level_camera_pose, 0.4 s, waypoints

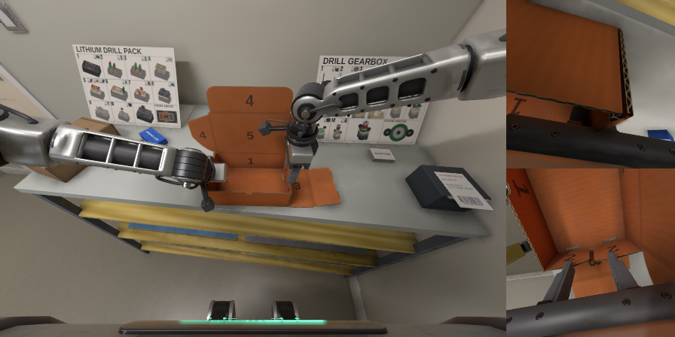R 108 378 310, -1 100 0, 3 0 100, 52. L -124 434 331, 1 85 52, -100 0 2, 11. Base. Head 0 50. Camera 1319, 0 76 64, 100 0 0
R527595328499600500503500600052 L469609333501585552400500502011 B500500500 E500500

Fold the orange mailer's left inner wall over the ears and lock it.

R528597327500600499503501600053 L469612333501585553400500503009 E500499
